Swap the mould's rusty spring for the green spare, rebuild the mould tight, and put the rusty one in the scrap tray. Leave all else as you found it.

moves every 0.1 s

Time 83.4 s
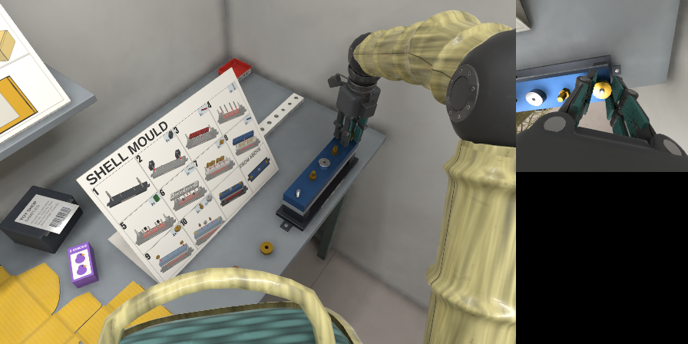C551 R557669418500600500589500546026e557553313

hold
hold
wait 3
R499501500499502500516
hold
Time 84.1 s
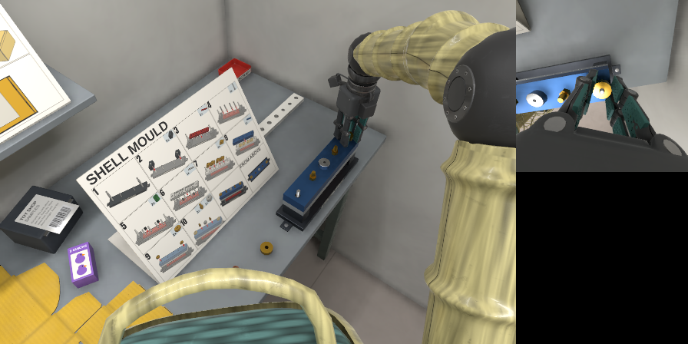C551 R557669418500600500590500544027e557553313

hold
hold
hold
R500495499
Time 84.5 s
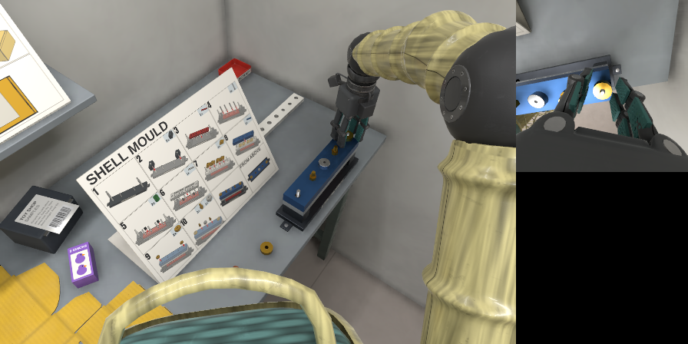C551 R557669418500600499591500542042e556553313

R500488499
R499481499e503494491
R497478497501499500506
R490481487500490500500
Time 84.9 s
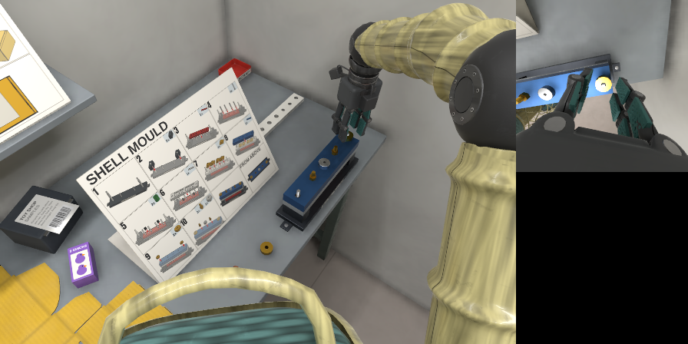C551 R557663417500600499591500542042e557551310

R480486473500478500500
R475492466500465500500e518485474
R474496465500454500500e530489477
R475498466499448501500e535492481
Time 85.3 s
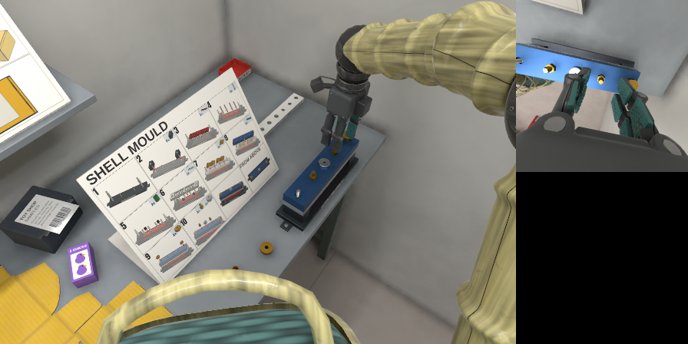C551 R547658404501600500558499581048e564545299

R474499466499446501500e537496484
R473499465500446501500e538499487
R474500465500446501500e538502490
R474500465499446500500e538506494
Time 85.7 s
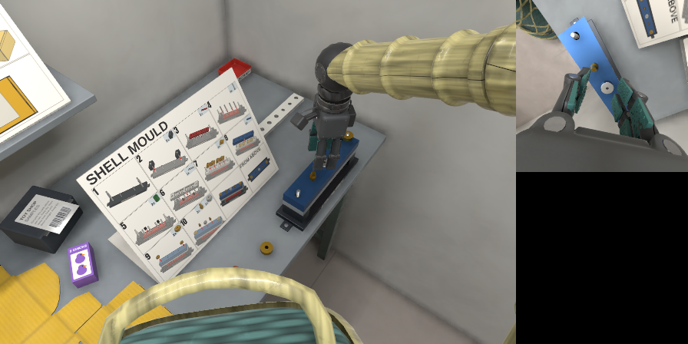C551 R535658388501600501479499598048e579543292

R474500465499446500500e537509497
R474500466499446501500e535511500
R474500465499446501500e533513504
R474500465499447500500e531515507
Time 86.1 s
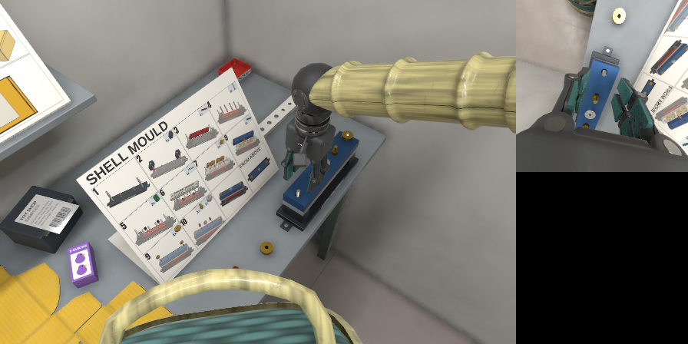C551 R523658373501600501413500550048e594547291

R474501466499447500500e528516510
R474504466499446501500e524518514
R474507466499446501500e521520518
R476516468499450501500e515521523
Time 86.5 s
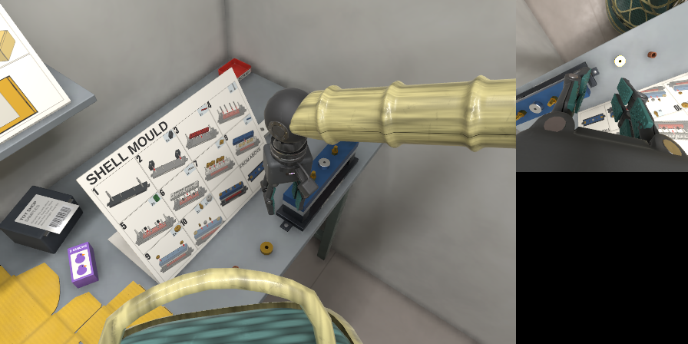C551 R512659358501600501405501470048e604555297

R478528471499455501500e507521528
R484536480499470501500e500518527
R492539491500487501500e495514523
R498531497500496500500e495510516
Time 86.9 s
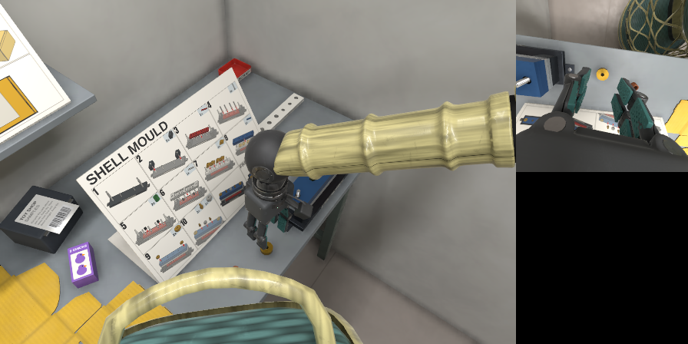C551 R505674349500600501428501430048e604562307

R500518499e496505509
R500508500
R500504500
R500503500
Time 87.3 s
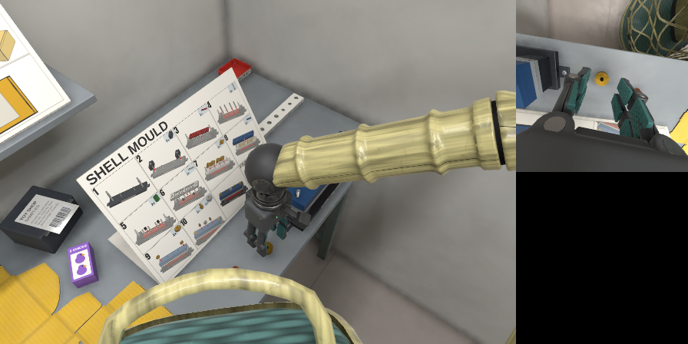C551 R505679349500600501429501430048e603563310

hold
hold
R500508500
R501516501
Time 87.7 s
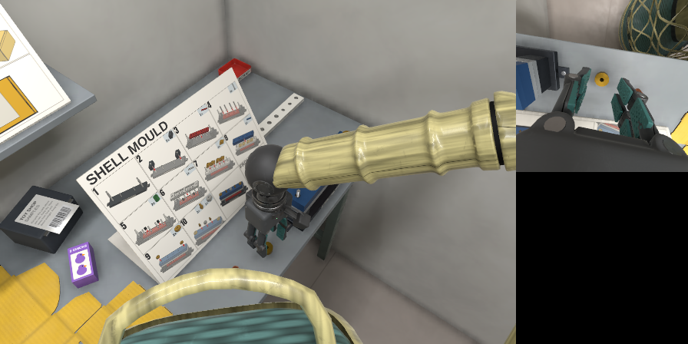C551 R505680349500600501429501430048e602563311

R501520501
R500520500
R499517499e496506510
R500512499e499506507
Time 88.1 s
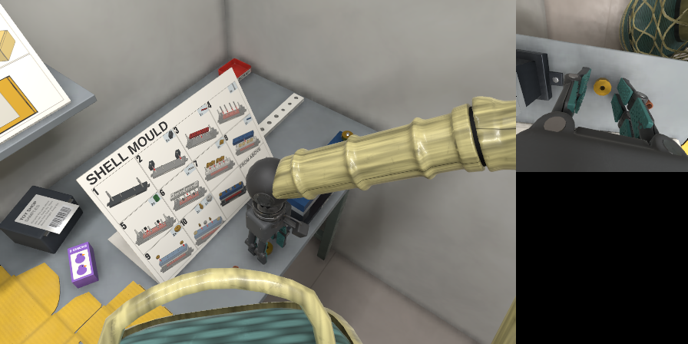C551 R506689349500600500429501430048e600566315

R500506500e499502503
Re500500501
hold
R500500500500500500470
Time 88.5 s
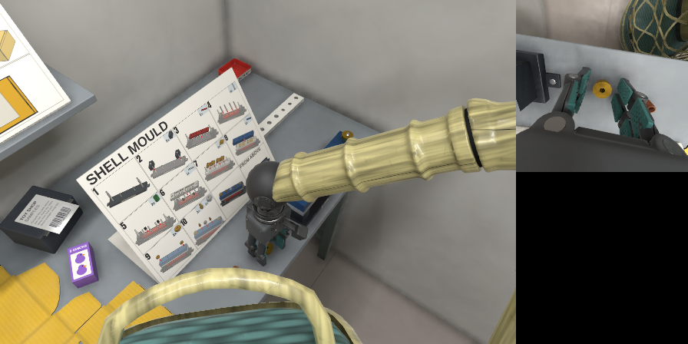C551 R506691349500600501429501430048e600566316

hold
hold
hold
hold
hold
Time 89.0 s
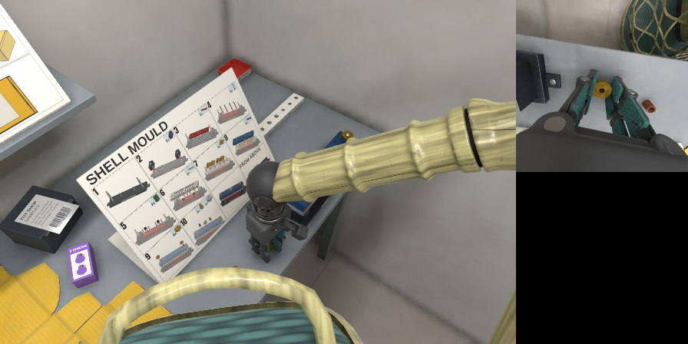C551 R506691349500600501429501430025e600566316

R500493500500500500492
R500484500500498500500
R500473500500488500500
R500466500500475500500
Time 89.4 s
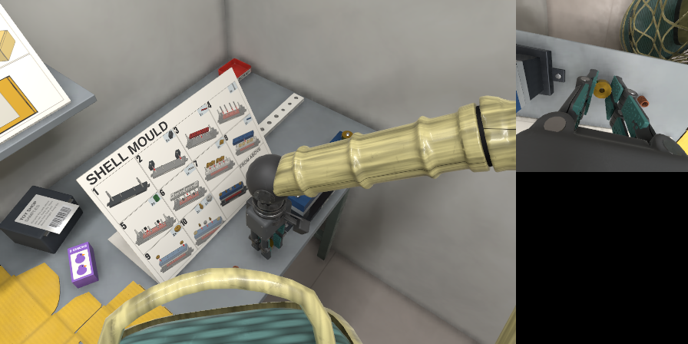C551 R506684349500600501435501424025e603565313

R501466501500462500500e529517500
R502468503500453500500e531525506
R504471505499449500500e527525508
R504472505499447500500e524525508
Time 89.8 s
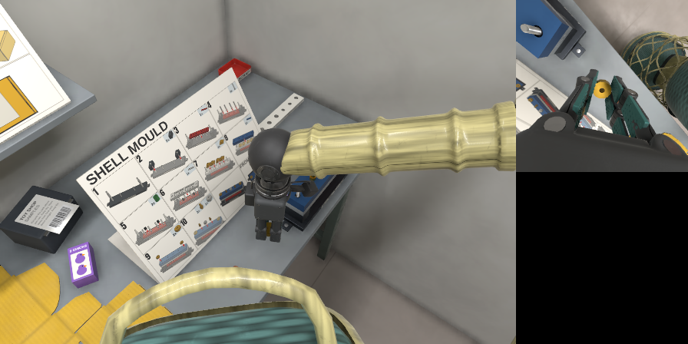C551 R506671350500600501486501401025e615574314

R506473508500448500500e521525508
R508475510500450500500e519524508
R511479513500451500500e518525509
R513485516500451500500e516526510
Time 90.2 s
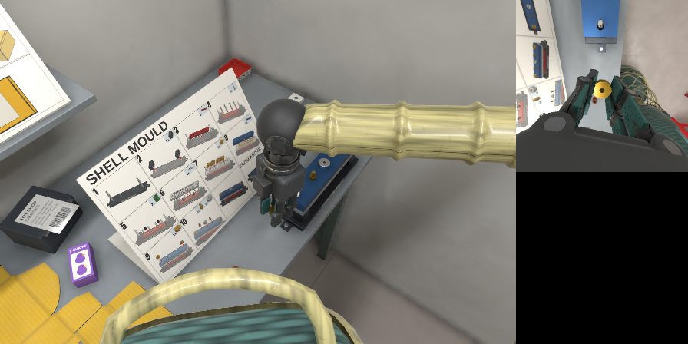C551 R510659353499600500560501420025e624585317

R515491519500452500500e516528510
R517497520500453500500e515530510
R518501521500454500500e515530509
R519503522501456500500e513529508
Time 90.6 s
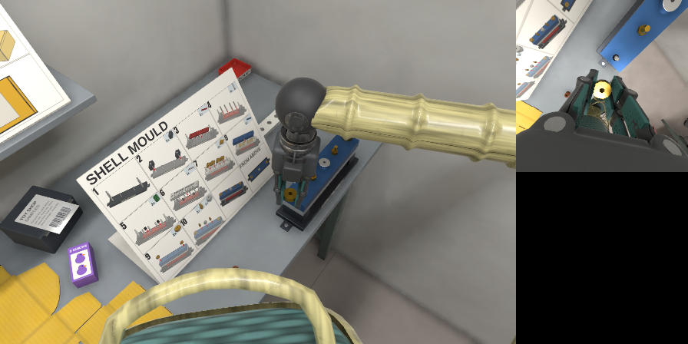C551 R518656363499600499599501489025e631598321

R516505519501466500500
R509506511500483500500
R504504505
R501503502500498499500
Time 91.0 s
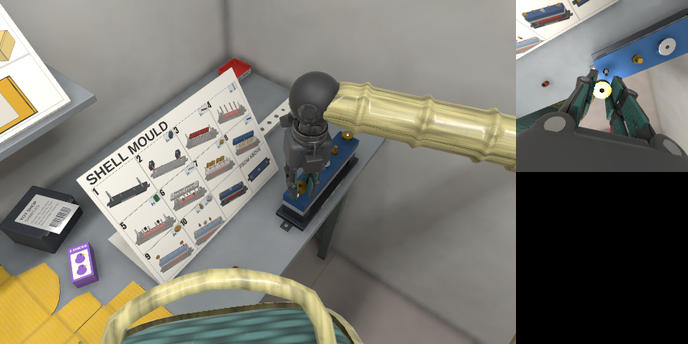C551 R523658368499600499598501521025e634604323

R501502501
hold
R500500500
hold
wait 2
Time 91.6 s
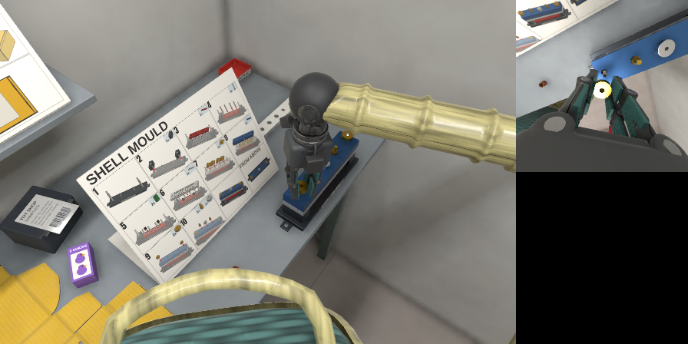C551 R523659369500600499598500522025e634605323

hold
hold
R499501505
R498504509
R498507508
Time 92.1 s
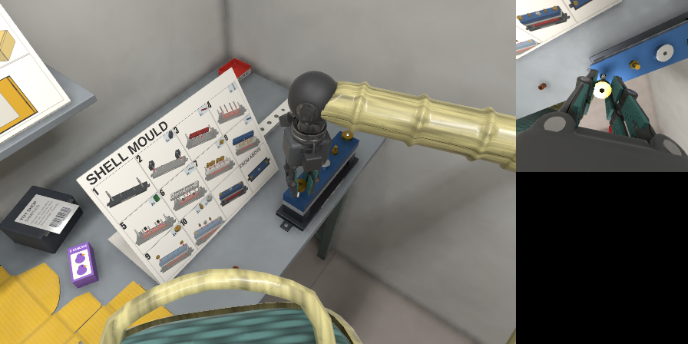C551 R523660371500600499598500522025e633605324

R499508505
R500508502
R500508501e502507503
R499508500
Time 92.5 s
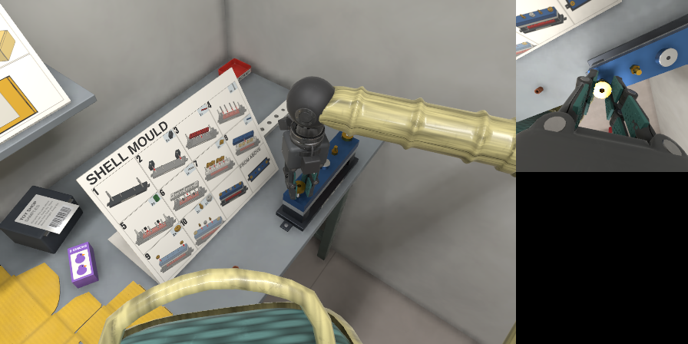C551 R523664372500600499598500522025e633607325

R499508500
hold
hold
R500500500
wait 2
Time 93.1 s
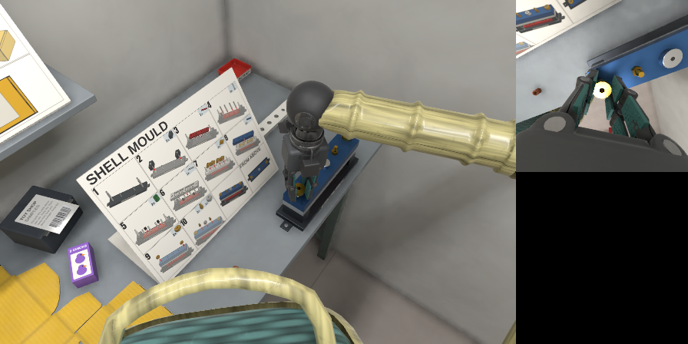C551 R523666372500600499598500522025e634608326

R499503500
R499506500
R499507500
R499506500500502500500
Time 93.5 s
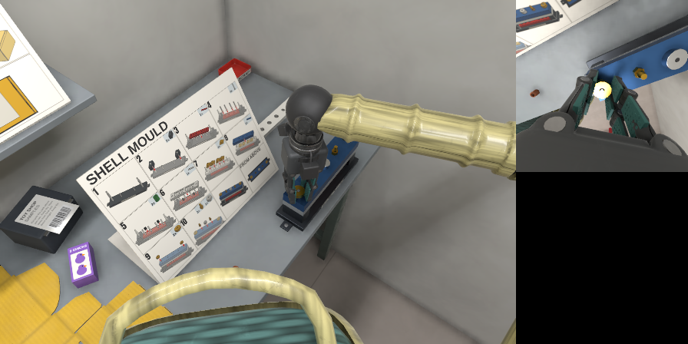C551 R523668372500600499598500522025e633609326

R499504500500510500500
R499501500501520501500e500495497
R499501500500534500500
R499501500500547500500e497485494
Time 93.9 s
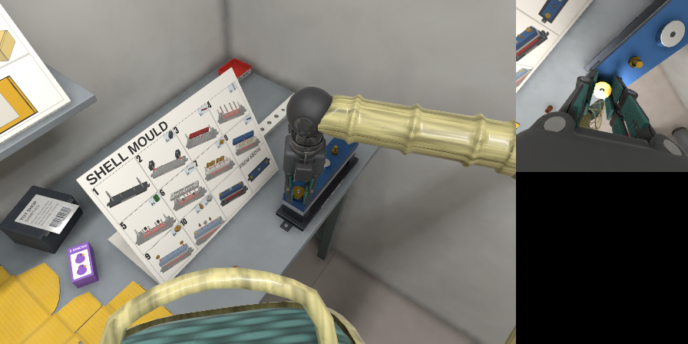C551 R523669372500600500598500482025e633605325

R499501500500552500500
R499501500500553500500e494480492
R499501500500553500500
R499500501500553500500e492480492
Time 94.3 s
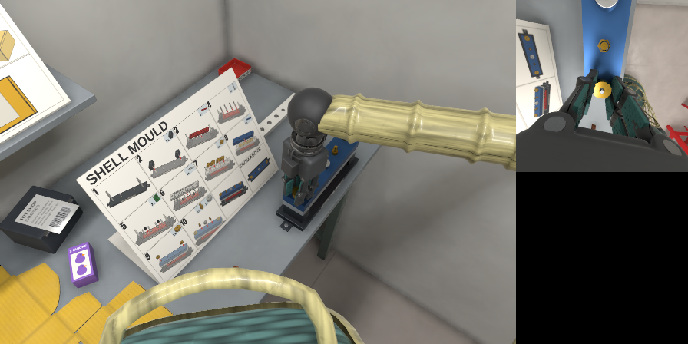C551 R523669372499600500555501416025e631597321

R498500501500552499500
R498500501500552500500e489478492
R498500501499553500500
R499500501499554500500e487476490
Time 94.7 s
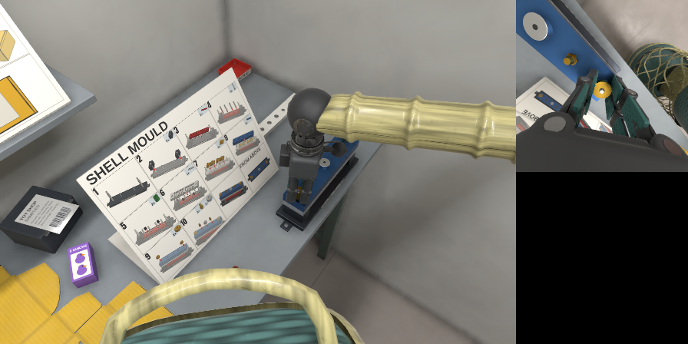C551 R523669372499600501478500403025e627587317

R498500501500555499500e486476490
R498500501500555499500
R498500501500555500500e481472488
R498500501500555500500
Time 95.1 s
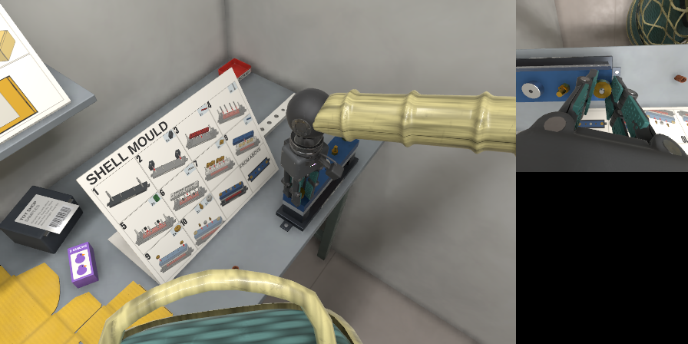C551 R523669372500600501412500452025e620576311

R498500501500555500500e477471486
R498500501500555500500
R498500501499555500500e472472485
R498500501499555499500e470473486
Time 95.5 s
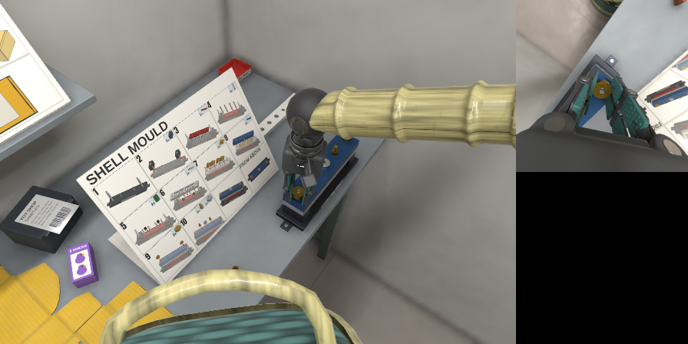C551 R523669372500600500403500524025e610563305

R498500501500555499500
R498500501500555499500e462471483
R498500501500555499500
R498500501500555499500e456474483
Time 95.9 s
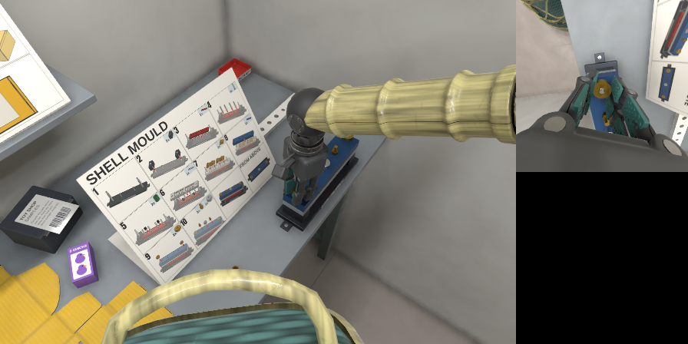C551 R523669372500600500462500593025e594551297

R498500501500555499500
R498500501500555499500e451478483
R498500501500555499500
R498500501500555499500e447483483
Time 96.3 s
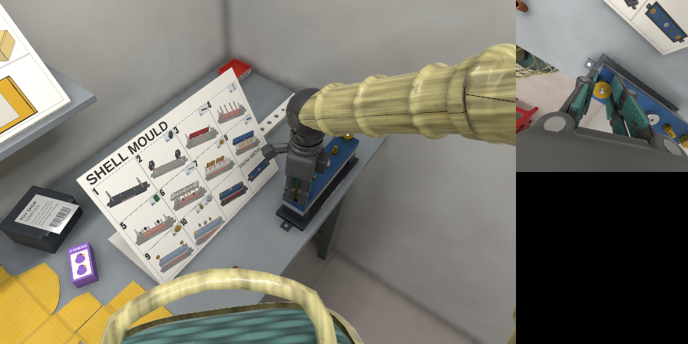C551 R523669372500600499543500590025e574541290

R498500501500548500500
R498499501500535500500
R498499501500521500500
hold
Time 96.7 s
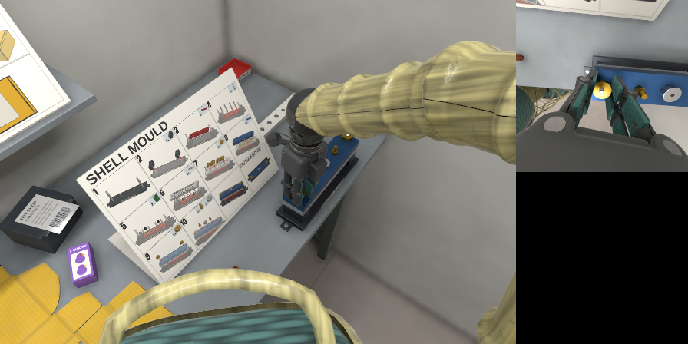C551 R523669372500600499576501565026e560538285

R498499501500504500500
hold
R498499501500503500516
hold
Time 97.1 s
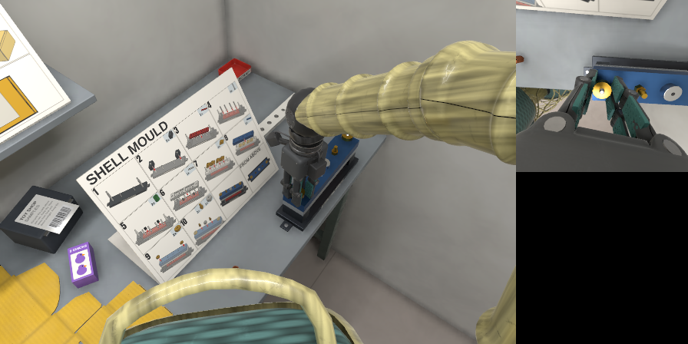C551 R523669372500600499577500564034e559538285

hold
hold
hold
R500496499
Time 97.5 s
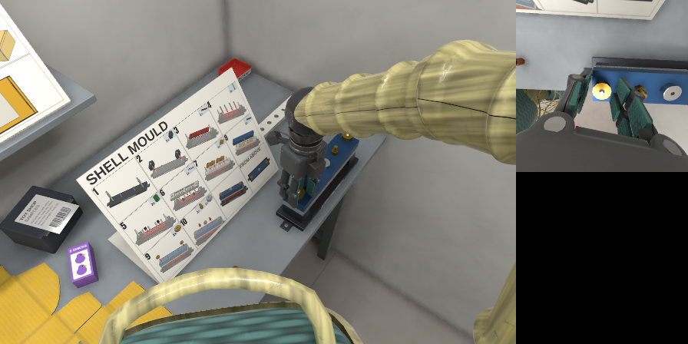C551 R523669372500600499578500562042e558538285

R500490499
R498486498500499500500e505497492
R495485496500498500494e504497491
R488488487500493500500e504496488
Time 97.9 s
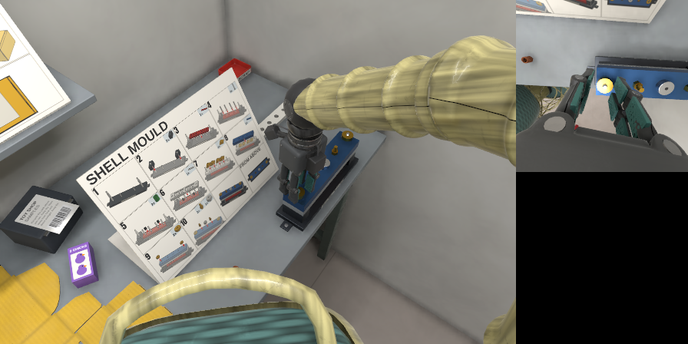C551 R521663371500600499576500565036e560536282

R477491475500484500500e506495486
R469494465500474500500e509496487
R464498460500467500500e513498490
R462500459500463500500e515500495
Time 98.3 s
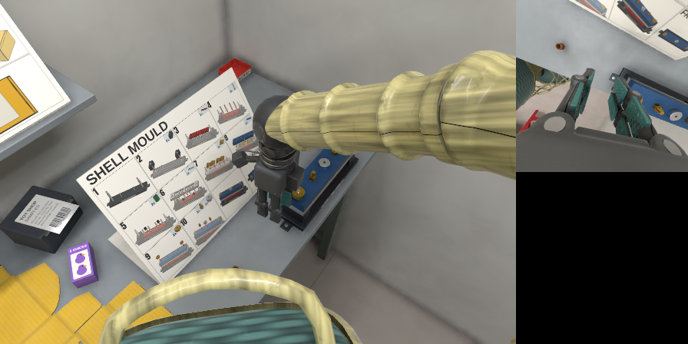C551 R507661355501600500543500590036e563535276

R462502458499462501500e514501501
R464510459499462501500e511504509
R466520463499463501500e506507518
R473528472499468501500e500509525
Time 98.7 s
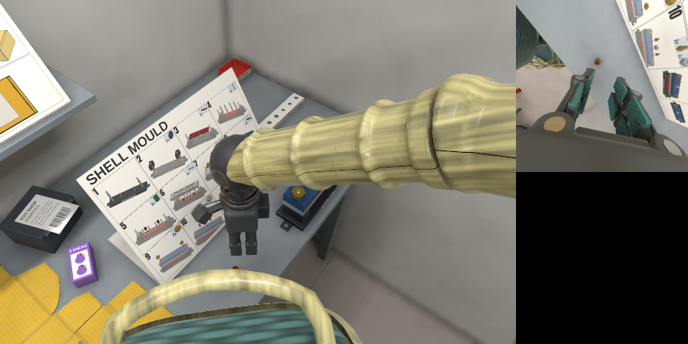C551 R492667338501600500488500599036e566536278

R483533482499476501500e495510528
R492528491499486501500e495508523
R497517497500494501500e496505514
R499509499e498503506
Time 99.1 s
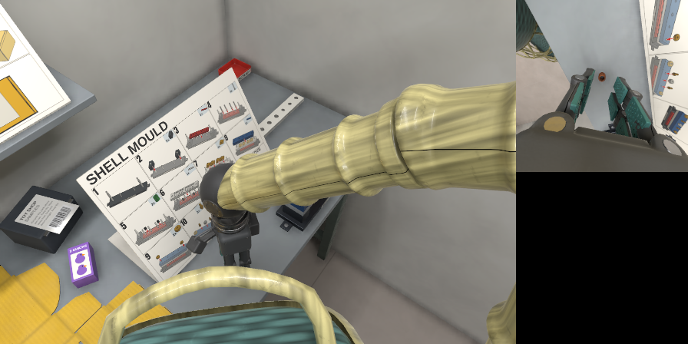C551 R489677335501600500470500595036e563539287

R500505499
R500502500
R500501500
hold
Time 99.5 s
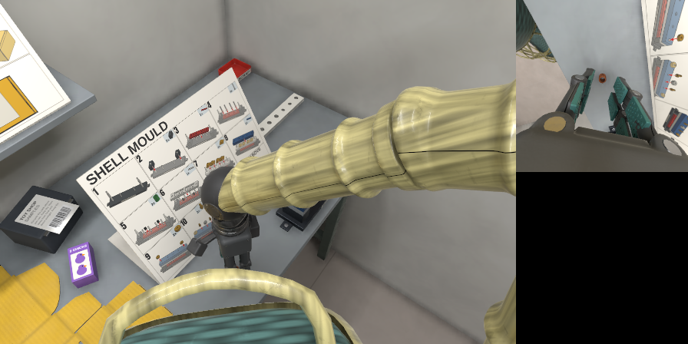C551 R489678335500600500470500595036e563539288

hold
R499501500
R499507500
R499515500
R500520500
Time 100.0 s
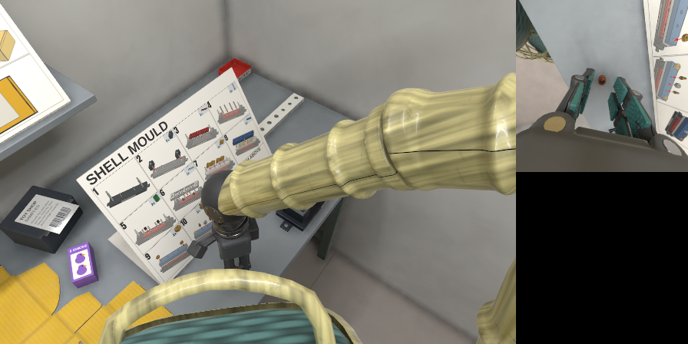C551 R488682335500600500470500595036e560540289

R500520500e488505513
R500516500e491505511
R500512500
R500506499
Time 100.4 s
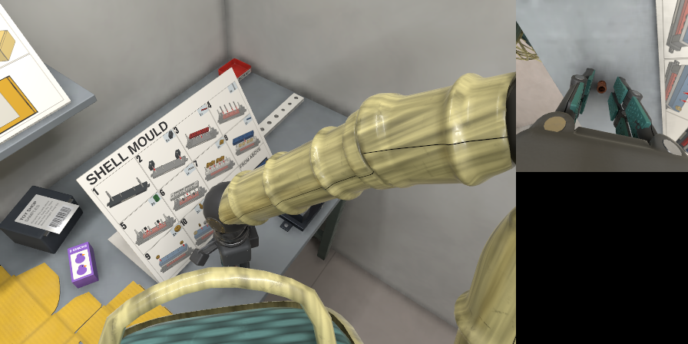C551 R488689335500600500470500595036e556542294

hold
hold
R500500500500500500474
hold
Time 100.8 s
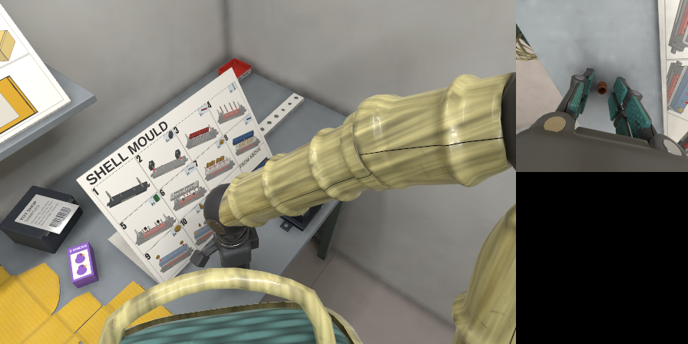C551 R488690335500600500470500595036e556542294

hold
hold
hold
hold
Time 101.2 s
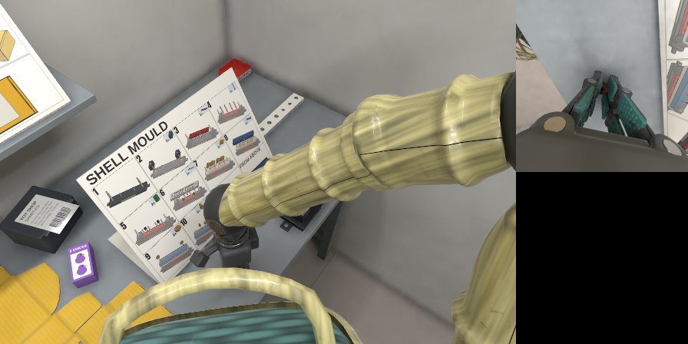C551 R488690335500600500470500595011e556542294

R500492500500500500497
R500482501500499500500
R500468501500497500500e522495487
R501456503500495500500e532495485
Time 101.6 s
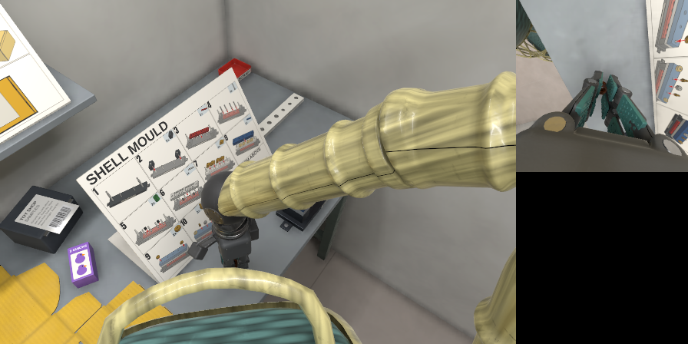C551 R488682335500600500468500595011e561540290

R504449511500487500500e541500490
R507448520500479500500e545507500
R510457533499473500500e543515515
R514468545499470499500e539523528
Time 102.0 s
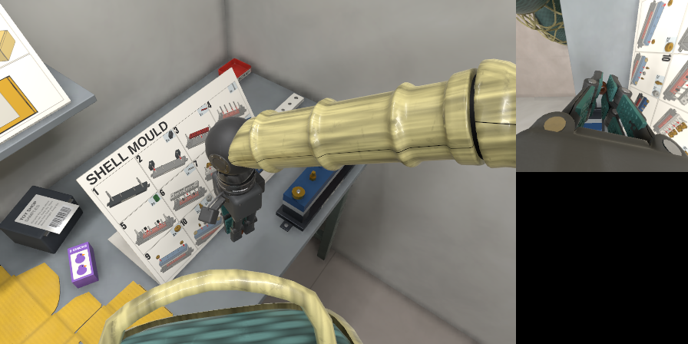C551 R492658346500600500438500578011e580542290

R516483553500469499500e533529537
R518494557500468500500e528531540
R518500558500468500500e523533540
R518502558501468500500e520534538
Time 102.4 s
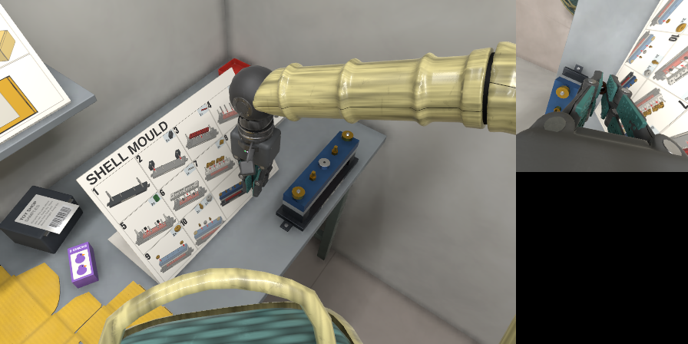C551 R500655371500600499408500540011e593556306

R518502557501468500500e517534536
R518501557501468500500e513534534
R518502558501468500500e509534532
R518502558501468500500e506534531
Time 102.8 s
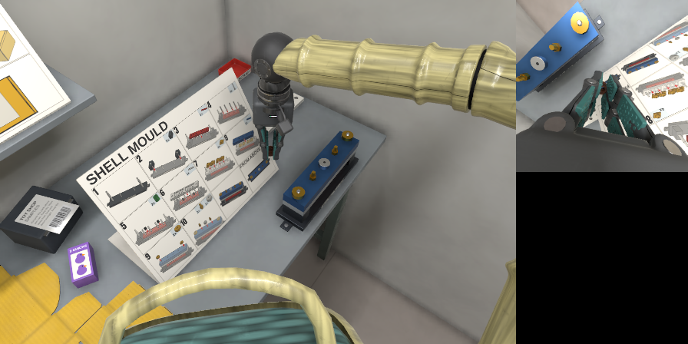C551 R507655393500600499400500499011e600571321

R517502558501468500500e503533529
R517502558501468500500e499533528
R517502558502468499500e496532527
R518502558502469499500e492531526
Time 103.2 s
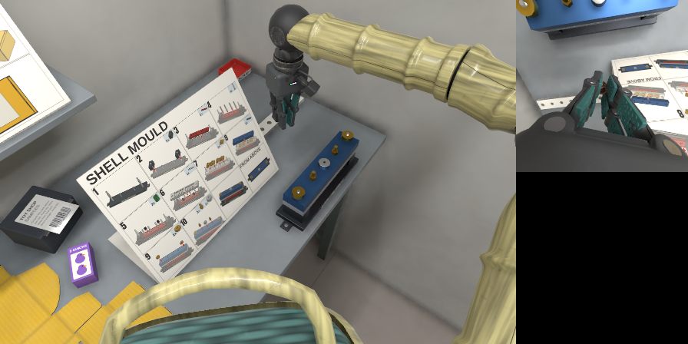C551 R515655418500600500412500452011e600586334

R518502557501471500500e488530526
R517503556501474500500e484528525
R514505550501481500500e482524521
R512507541501489500500e482520517
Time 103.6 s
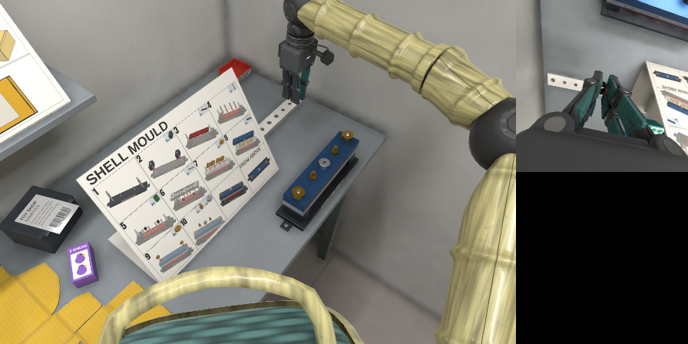C551 R523656444499600499437499422011e593598344

R508507527502495499500e487513511
R504507515502498499500
R500504506
R500503503
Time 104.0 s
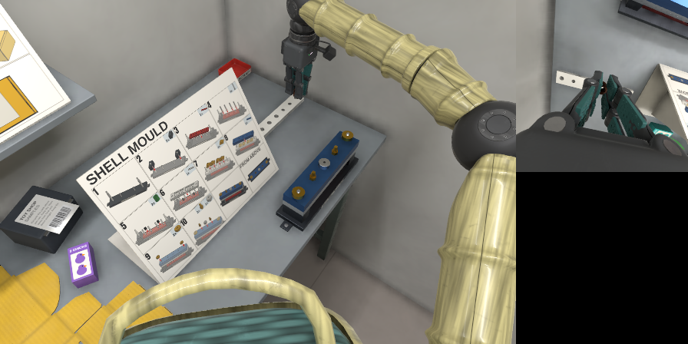C551 R525658449500600500440500420011e590602348

hold
hold
hold
hold
R501500499
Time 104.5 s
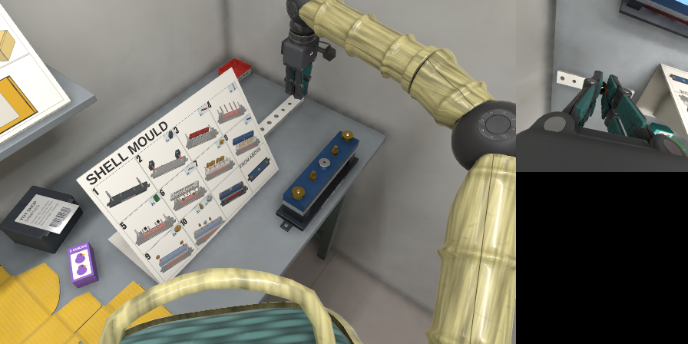C551 R525659450500600501440500420011e590602348

R502500499 B500500502
R502499500 B500500503
R502500500 B500500504
R504500499500501500500 B500500506
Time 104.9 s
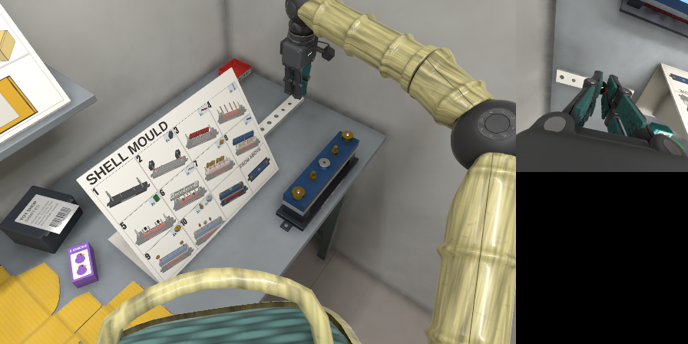C551 R524659450500600501440500420011e589602348

R506500499 B500500507
R507499499500501500500 B500500508
R509499499500501500500 B499500509
R511500499500502500500 B499500510
